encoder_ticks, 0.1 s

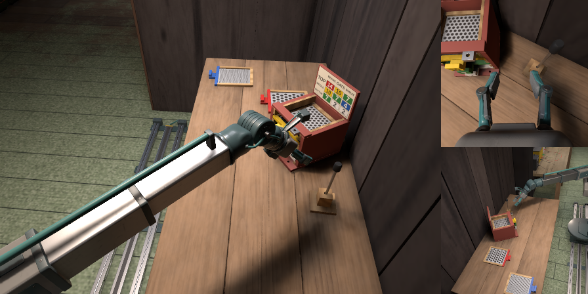R joints -44 95 169 188 -10 -51 14, 772 652 193, 59 39 -70, 54 -84 -1, 57. Torso joints 649. Base. Camera 618 -25 868, -8 71 -70, 99 11 -1
1549,3131,169,188,1937,1468,2210,57,649,0,0,2048

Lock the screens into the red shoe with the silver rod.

1586,3143,168,187,1970,1454,2161,57,649,0,0,2048
